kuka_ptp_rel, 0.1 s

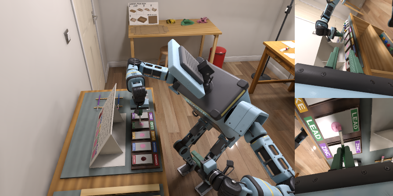R joints 141 52 -95 123 -77 101 10, 423 -248 91, -9 -16 -98, 87 -49 0, 8. L joints 70 72 -24 114 -29 71 -149, 416 231 192, -13 -97 -21, -12 22 -97, 28. Torso joints 258. Base. Camera 887 565 972, -42 -65 -63, -83 55 -1

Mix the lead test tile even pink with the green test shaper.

R: PTP_REL {A1 0.01, A2 0.08, A3 0.01, A4 0.08, A5 0.01, A6 0.02, A7 0.01}
R: GRIP(5.2)
